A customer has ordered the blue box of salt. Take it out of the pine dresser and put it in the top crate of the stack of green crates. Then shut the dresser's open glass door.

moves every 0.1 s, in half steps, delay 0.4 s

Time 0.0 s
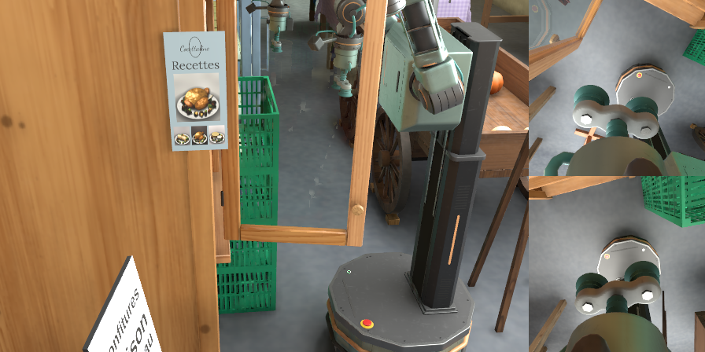C530 R507646717495600494486506599040e555583776 L544627583495600500476499597040e585573643

hold
L489508505502496503500
L469522510506492510500
L447538517508486516500
L428550522511480521500
L422554526513478525500
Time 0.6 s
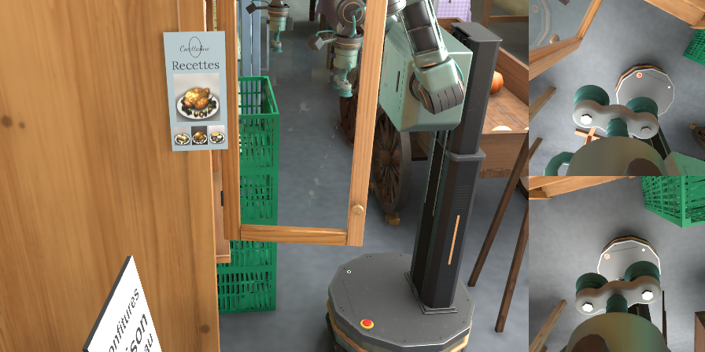C530 R507646717496600494486506599040e555583776 L544627583495600500475499597040e585573643

L422556526514476526500
L423554525515476528500
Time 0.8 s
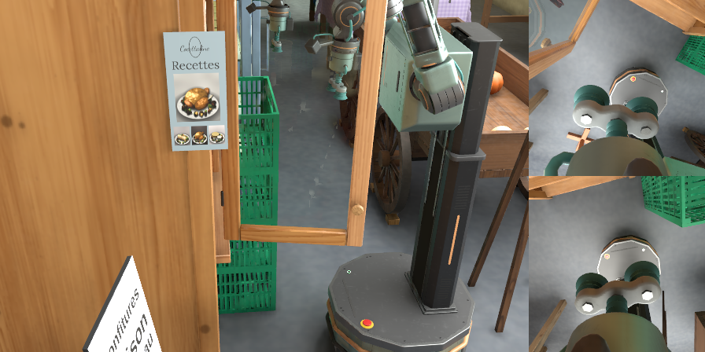C530 R507646717495600494486506599040e555583776 L540630585491600502472495596040e585573643

L425554524515478528500
L430554523515480528500
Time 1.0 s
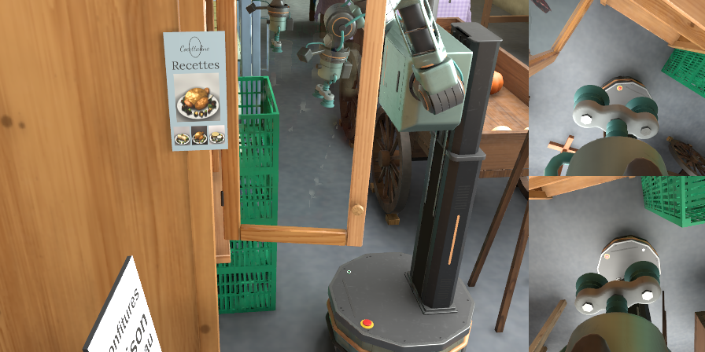C530 R507646717495600494486505599040e555583776 L532636587483598506465489593040e582574643

L431554522515478528500
L435554520517478527500
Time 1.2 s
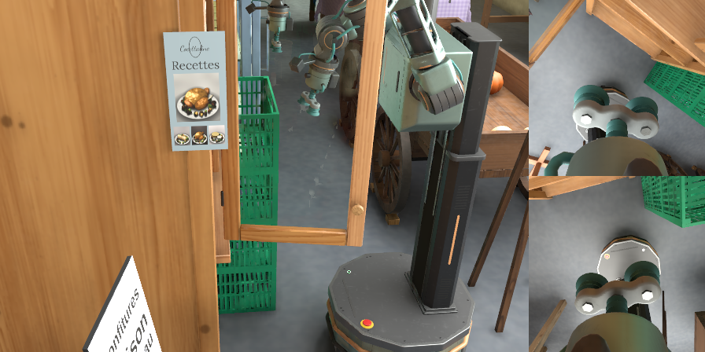C530 R507647717496600494486506599040e555583776 L523642590473596509459480589040e580576642

L438554518517480527500
L440552517517480530500
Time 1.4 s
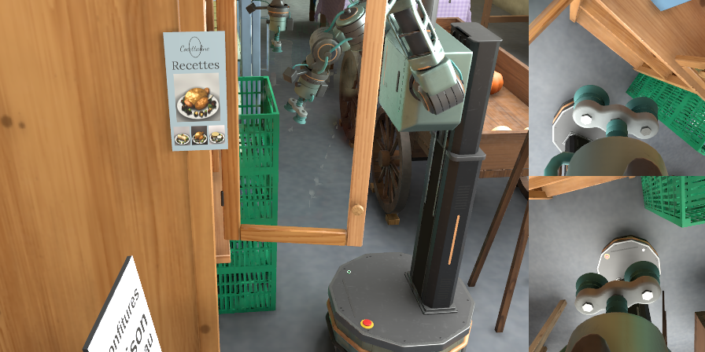C530 R507646717495600494486505599040e555583776 L515647593463592512454471584040e577577642

L444552517517480530500
L446550515518482529500
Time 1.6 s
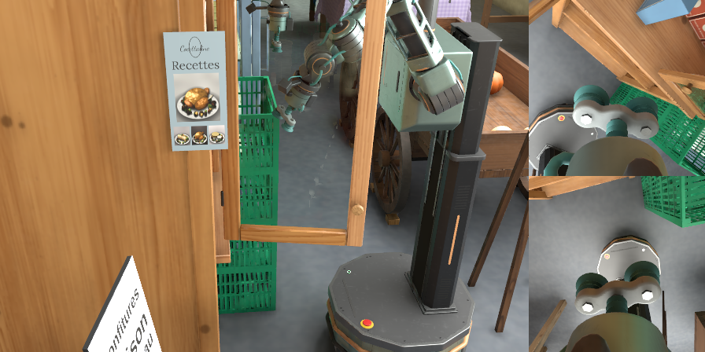C530 R507646717495600494486505599040e555583776 L508653595453587514451461578040e574579641

L450550515518482529500
L454550513518482529500
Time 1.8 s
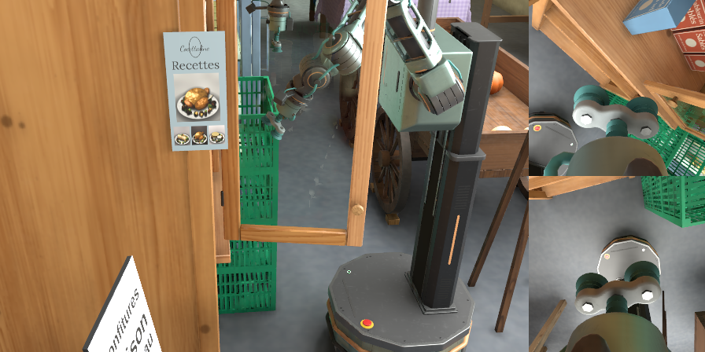C530 R507646718495600494486506599040e555583776 L502659597444582516450452572040e571581639

L455548512518482529500
L457548511518482529500
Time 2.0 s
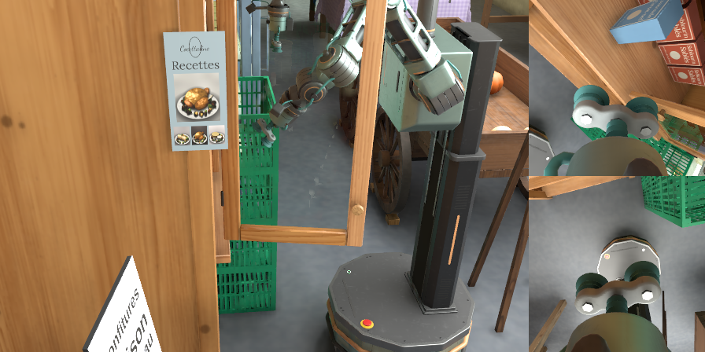C530 R507646717495600494486506599040e555583776 L496664599435574517450442565040e569583637

L459548510518484529500
L461548510518484529500
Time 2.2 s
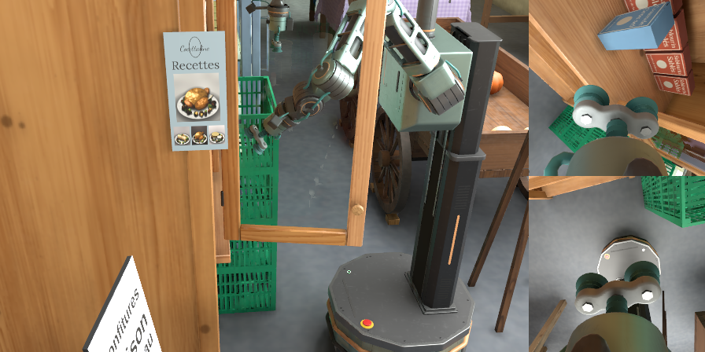C530 R507646717495600494486506599040e555583776 L491669600427566517453433557040e566586634

L460548509518484529500
L460548509518484529500
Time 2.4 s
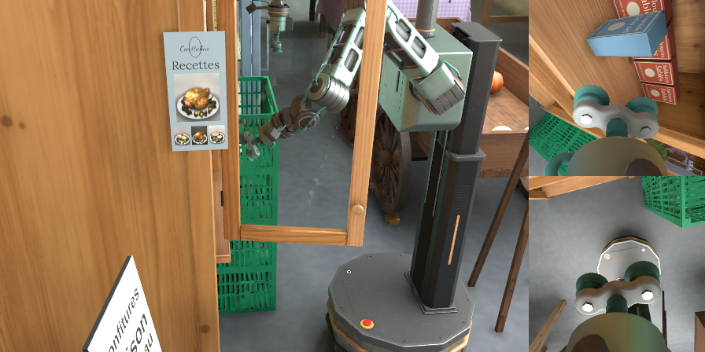C530 R507646717495600494486506599040e555583776 L486675601420557516456425549040e562590630

L459548510518484529500
L458546508518484529500
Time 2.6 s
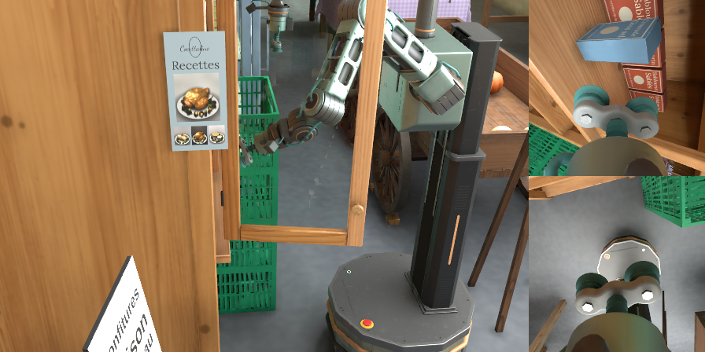C530 R507646718495600494486506599040e555583776 L481680602413548515462418542040e559595627

L458546508518484529500
L458544505518484529500
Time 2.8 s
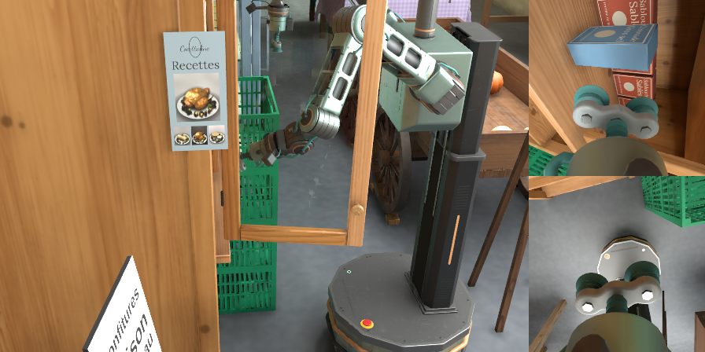C530 R507646717495600494486506599040e555583776 L477685603408538513468411534040e556601622

L460540504518484529500
L463534502518488524500
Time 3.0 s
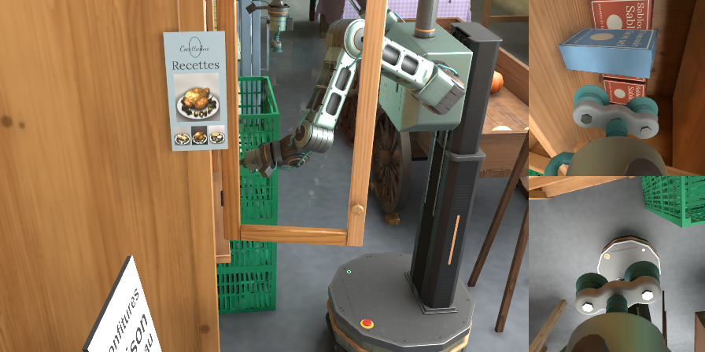C530 R507646717495600494486506599040e555583776 L473690604404527509476406525040e552608619

L472526504513492518500
L484514501506494510500
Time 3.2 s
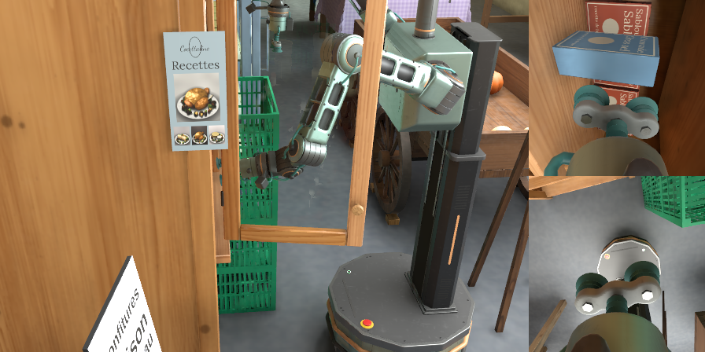C530 R507646717495600494486506599040e555583776 L468695605402517505484403518040e548616615

L494504502
hold
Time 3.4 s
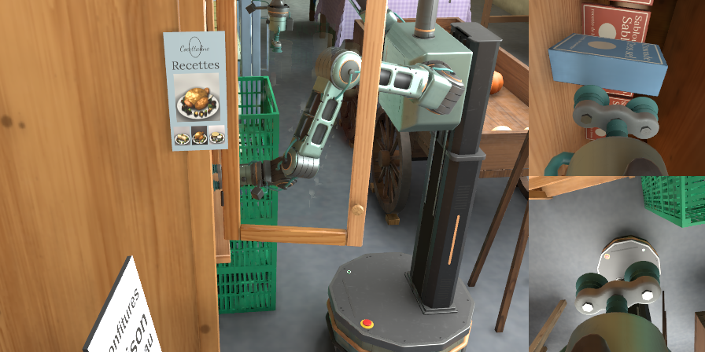C530 R507646717495600494486506599040e555583776 L464699605400507500493401510040e546625613

hold
L497500499501500502460
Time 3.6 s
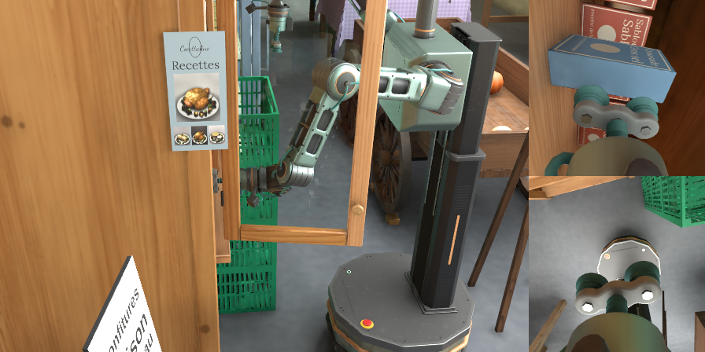C530 R507647717496600494486505599040e555583776 L461701605400501498499400506040e544631612

L476502499503496501500
L454502498504490500500
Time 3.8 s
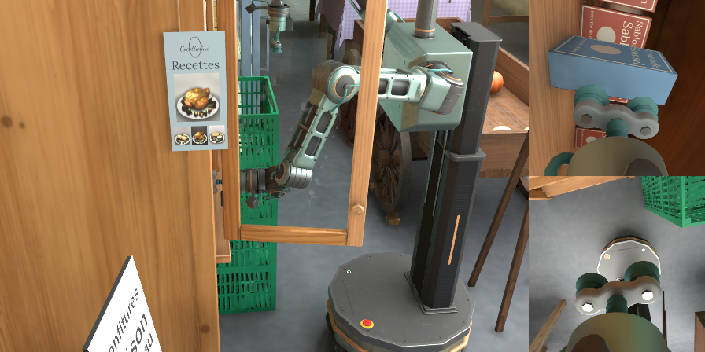C530 R507646717495600494486506599040e555583776 L460701605400500497499400505040e543633612

L445502499506490501500
L447502498506490501500
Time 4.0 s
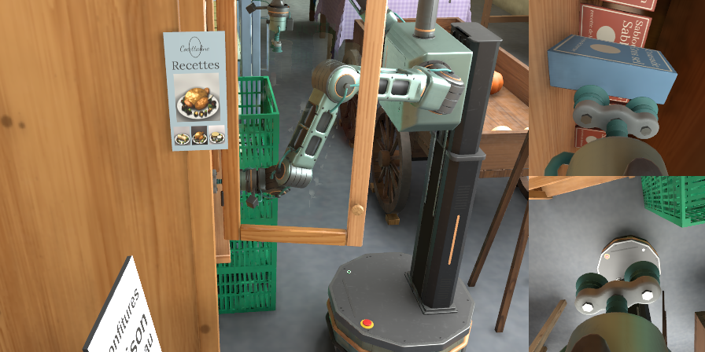C530 R507646717495600494486506599040e555583776 L460701606400500497499400505040e543633612

L457502496
L472498497
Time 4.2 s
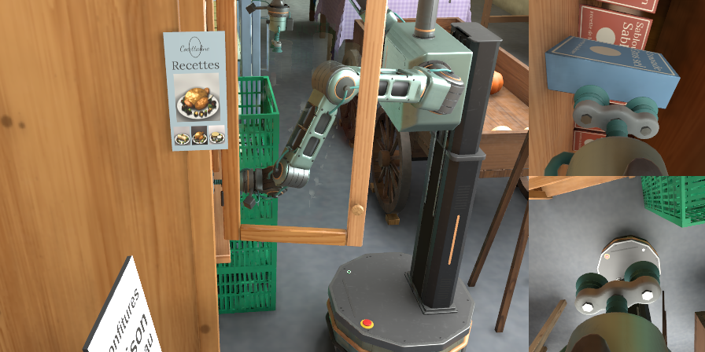C530 R507646717495600494486505599040e555583776 L457702605400500495500400504000e543634612

L487500499
Le503504493
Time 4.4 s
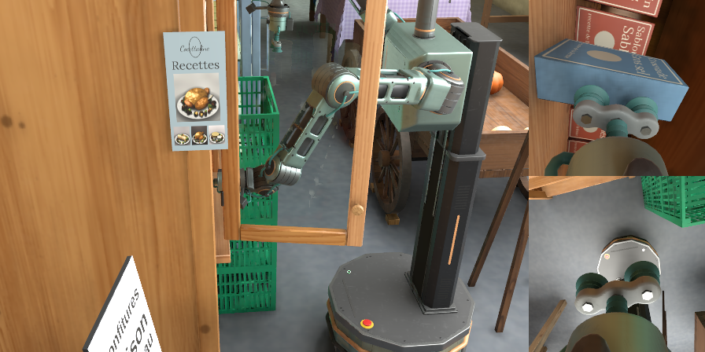C530 R507646717495600494486505599040e555583776 L452702605400499492500400503000e543635611

hold
hold
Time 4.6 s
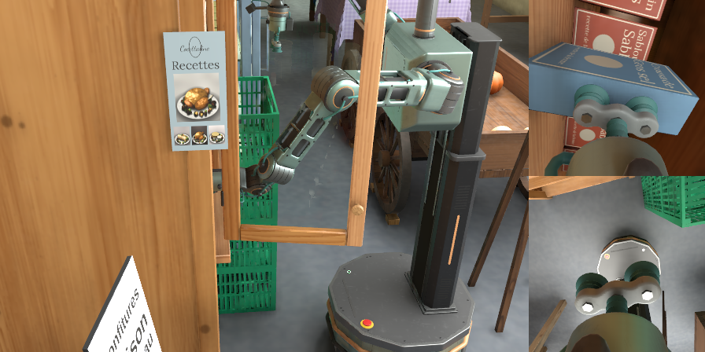C530 R507647717496600494486506599040e555583776 L447702605401499490501400501000e543637610

R493506497498492501500 L518484510499498498500
R489512493497482502500 L540468522499494498500
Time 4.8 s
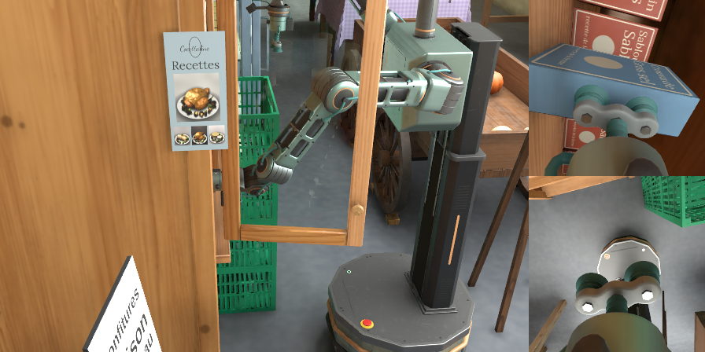C530 R507646717495600494486505599040e555583776 L446702605401499490500400501000e543638610

R486518492496474505500 L563454536501488502500
R485520491496470505500 L581452546500482504500
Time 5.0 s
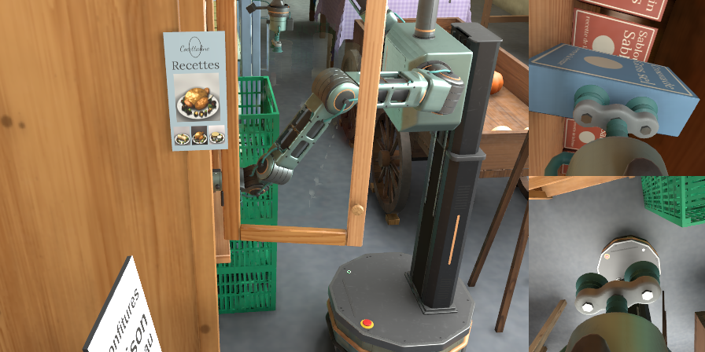C530 R507646717495600494486505599040e555584776 L446702605401499490501400501000e543639609

R484522489494468506500 L593462553498480504500e523448492
R481524486494466506500 L592476555497482502500e519466493
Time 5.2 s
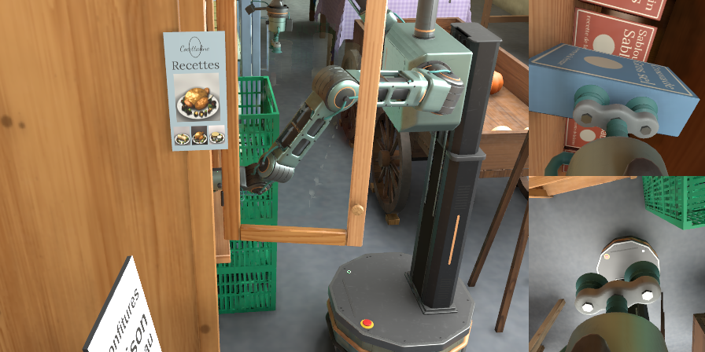C530 R506647717495600493482506598040e554584776 L448701606401501488499400502000e544637609

R481524486494466506500 L590492556495484503500e505482508
R481524486494466506500 L590502559493486504500e490494525
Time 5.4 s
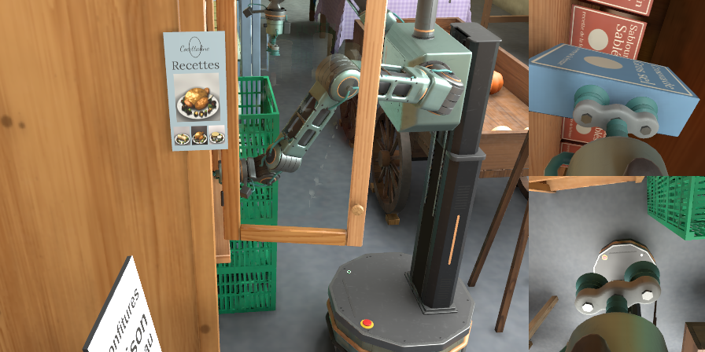C530 R504649716495600492475507596040e553585776 L454698609401501485499400501000e546629609

R483524487494466506500 L589506562492490505500e478500540
R484524489494466506500 L588510565490492504500e472508549
